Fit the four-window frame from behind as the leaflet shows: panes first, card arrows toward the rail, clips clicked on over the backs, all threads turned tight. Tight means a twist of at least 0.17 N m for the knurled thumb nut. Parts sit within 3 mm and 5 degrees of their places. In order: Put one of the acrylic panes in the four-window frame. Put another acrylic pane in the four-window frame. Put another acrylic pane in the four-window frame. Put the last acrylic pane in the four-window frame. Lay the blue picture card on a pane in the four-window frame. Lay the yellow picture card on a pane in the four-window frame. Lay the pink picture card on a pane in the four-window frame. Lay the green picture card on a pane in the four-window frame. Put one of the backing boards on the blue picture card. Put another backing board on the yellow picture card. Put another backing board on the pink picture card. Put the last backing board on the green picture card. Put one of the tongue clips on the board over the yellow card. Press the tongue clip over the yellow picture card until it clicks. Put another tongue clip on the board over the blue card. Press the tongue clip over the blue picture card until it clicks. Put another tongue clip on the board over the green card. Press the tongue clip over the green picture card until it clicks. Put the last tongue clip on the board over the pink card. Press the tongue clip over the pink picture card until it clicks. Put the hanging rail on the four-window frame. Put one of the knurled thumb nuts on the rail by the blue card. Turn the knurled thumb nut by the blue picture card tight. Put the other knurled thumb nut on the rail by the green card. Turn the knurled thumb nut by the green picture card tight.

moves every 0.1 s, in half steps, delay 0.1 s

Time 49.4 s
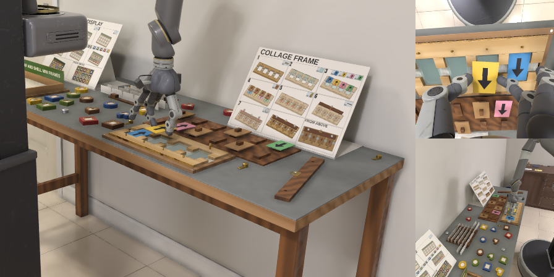C519 R469624636500600500427500568052t500462676i530611668m500536678r470611668e477463599

R496530500500494500500e503522520
R500512500
hold
hold
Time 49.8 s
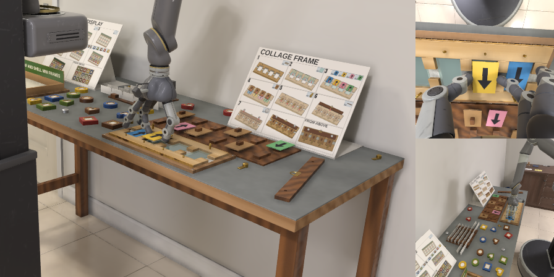C519 R469628636500600500425500566052t500462676i530611668m500536678r470611668e478466602

R500500500500500500500
R500500500
hold
R501504498
R501508498
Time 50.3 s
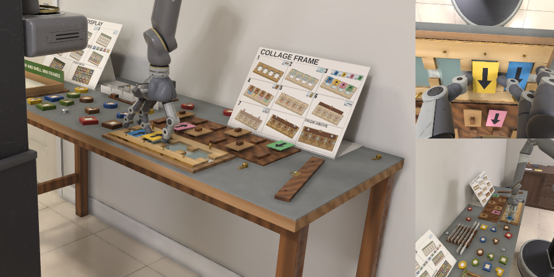C519 R469628636500600500425500566052t500462676i530611668m500536678r470611668e478466602

R500508500
R500504500
R500502500
R500502500
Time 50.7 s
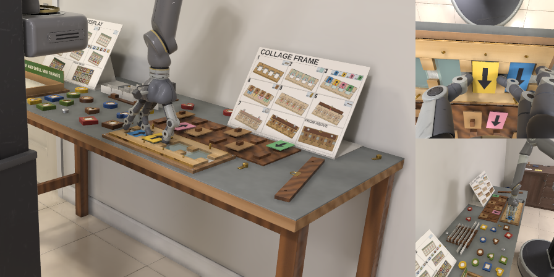C519 R469629636500600500425500566052t500462676i530611668m500536678r470611668e478468603

R500502500
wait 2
R500500500t500502500m500496500
R500502500t500501500m500499500
Rt500499500m500501500
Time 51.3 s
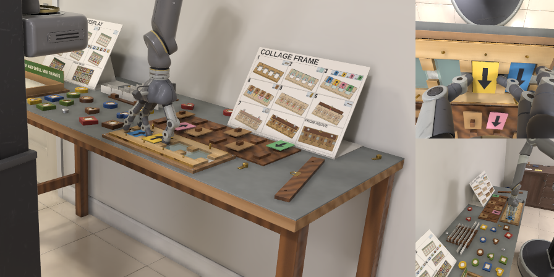C519 R469630636500600500425500566052t500462676i530611668m500537678r470611668e478468603

R500498500t500498500m500502500
Rt500497500m500503500
R500496500
Rt500498500i500506496m500501500r500506496
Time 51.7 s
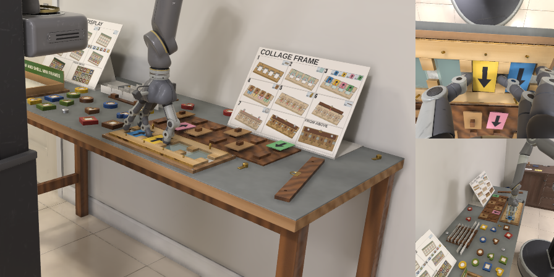C519 R469629636500600500425500566055t500460676i530611668m500539678r470611668e478468603

Ri500510493r500510493
Ri500510492r500510492
Rt500499500i500507494r500507494
R500498500r500504496
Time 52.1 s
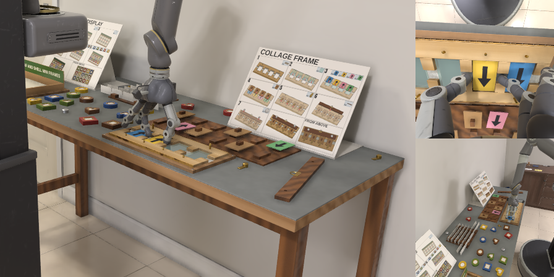C519 R469629636500600500425500566058t500459676i530620661m500540678r470620661e478468602

R500480500i500503498r500503497
R503462508r500503497
R518458539500502500500
R532466573500506500500r500503497
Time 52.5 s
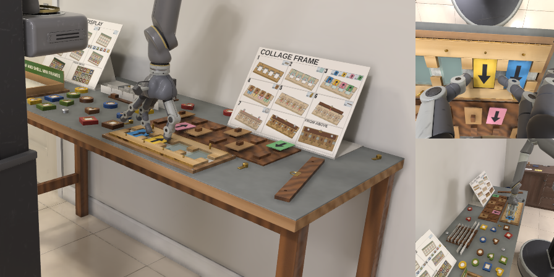C519 R470624638500600500425500566058t500458676i530624658m500540678r470618663e477464599

R544482599500508500500i500502498r500503497e518530500
R546496609499508502500i500502498r500503497
R546502604500506500500
R543504596501506498500r500505496
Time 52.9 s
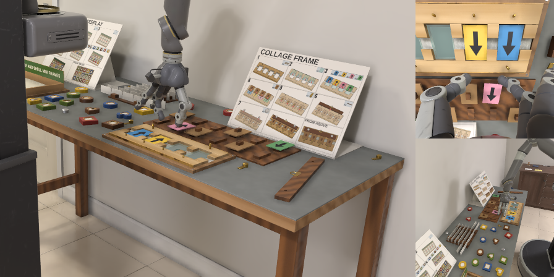C519 R478620656500600500429500570058t500458676i530623659m500540678r470616664e480470601

R530514569i500503497r500506495
R517522538502502501500
R509518513503502499500r500505496
R503508504r500505496
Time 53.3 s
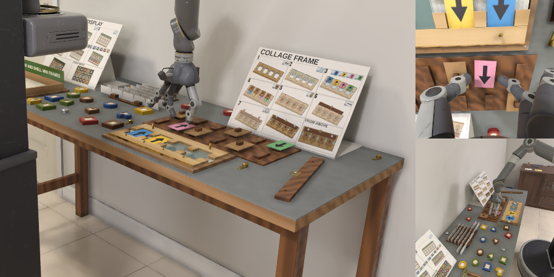C519 R485623671499600499431500572058t500458676i530623659m500540678r470618663e481479607

Rr500505496
Rr500503497
hold
hold
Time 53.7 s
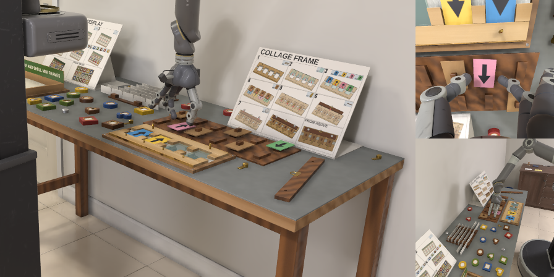C519 R485624672500600500431500573058t500458676i530622659m500540678r470623659e481480608

R496506503
R495514506500498500500
R497520505
R499520502
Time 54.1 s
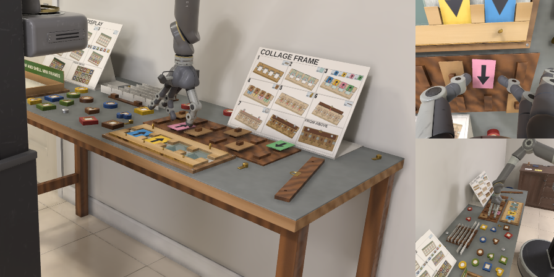C519 R485626673500600500431500572058t500458676i530622659m500540678r470624657e481481609

R500512500
R500506500
R496502503
R493502505
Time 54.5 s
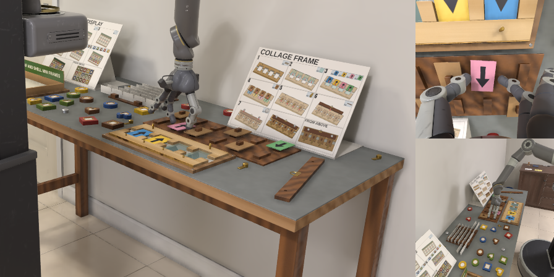C519 R485629673500600500431500572058t500458676i530622659m500540678r470624657e481484610

R492500507
R495500506
R495500504
hold
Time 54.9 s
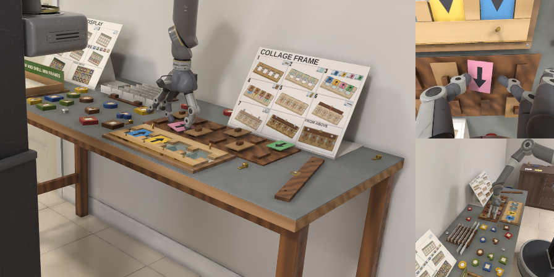C519 R483629674500600500431500572058t500458676i530622659m500540678r470624657e480484611

R503500499
R507500495
R505502494
R501504498
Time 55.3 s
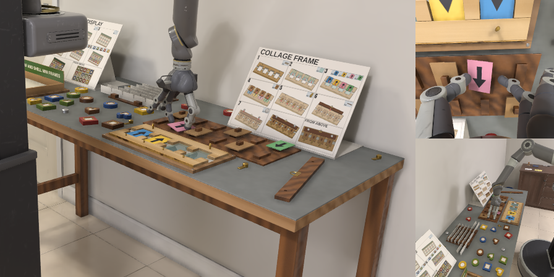C519 R484629674500600500431500572058t500458676i530622659m500540678r470624657e480484611

R500506500
R500506500
hold
Rm500501500
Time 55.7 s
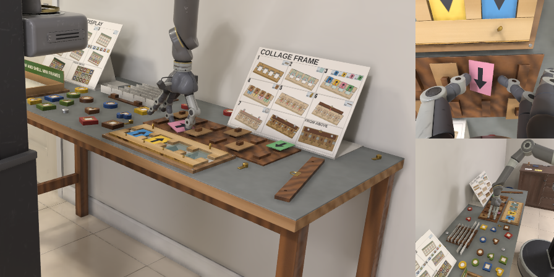C519 R484630674500600500430500572058t500458676i530622659m500539678r470624657e480485611

hold
hold
R497502501
R495502504
R495502506m500501501
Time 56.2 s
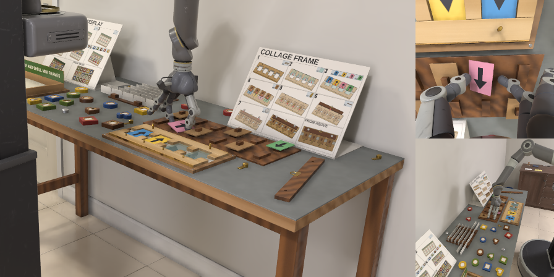C519 R484630674500600500430500572059t500458676i530622659m500539678r470624657e480485612

R494502508
R495502506m500502501e503508499
R495500504
R496498503m500504501
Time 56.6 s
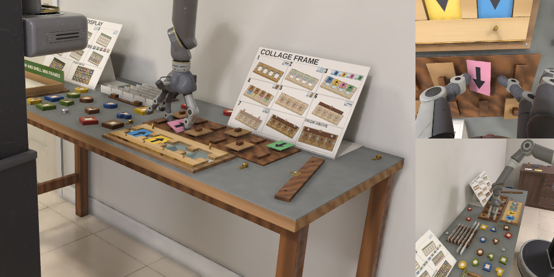C519 R483630675500600500430500572058t500458676i530622659m500538678r470624657e480485612

R497494501
R501488498
R504484497m500500499
R505486494m500499499
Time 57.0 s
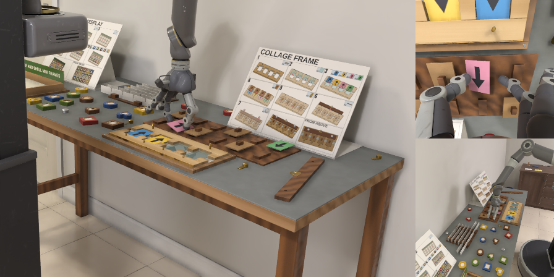C519 R483628675500600500430500572061t500458676i530622659m500541679r470624657e480483611

R506490492
R505494494
R505496496
hold
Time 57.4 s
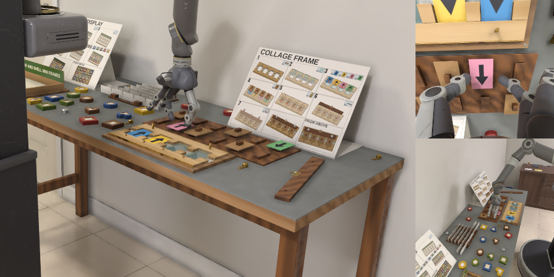C519 R484626674500600500430500572060t500458676i530622659m500540678r470624657e480482610

hold
hold
R502504496500492500500
R504510493500486500500
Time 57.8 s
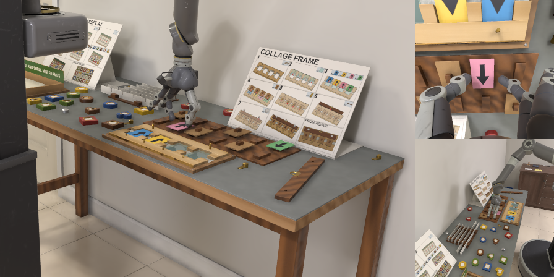C519 R484626674500600500430500571060t500458676i530622659m500540678r470624657e481482609

R503516495500488500500
R502518496
R498514499
R498508499
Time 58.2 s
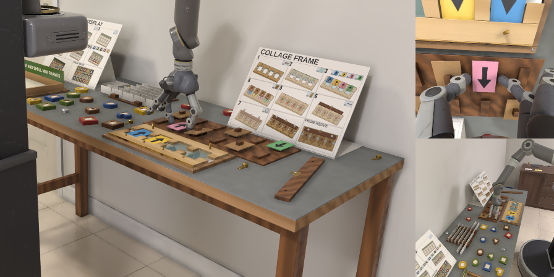C519 R485630672500600500425500566060t500458676i530622659m500540678r470624657e481484609

hold
hold
Rt500505500i500502498m500495500
hold
